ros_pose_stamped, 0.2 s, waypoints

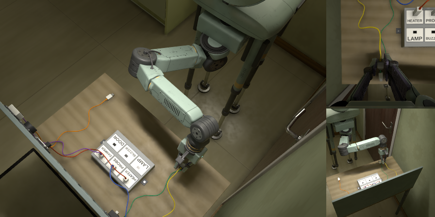R 696 202 117, 31 -2 -95, -8 -100 -1, 17. Camera 1004 316 1250, -35 -25 -90, -63 77 3
pose: {position: {x: 0.6960, y: 0.2019, z: 0.1171}, orientation: {x: 0.987, y: -0.041, z: 0.155, w: 0.004}}
gripper: {position: 0.0169}

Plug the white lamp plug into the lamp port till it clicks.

pose: {position: {x: 0.7015, y: 0.1705, z: 0.1211}, orientation: {x: 0.972, y: -0.041, z: 0.231, w: 0.006}}
gripper: {position: 0.0002}
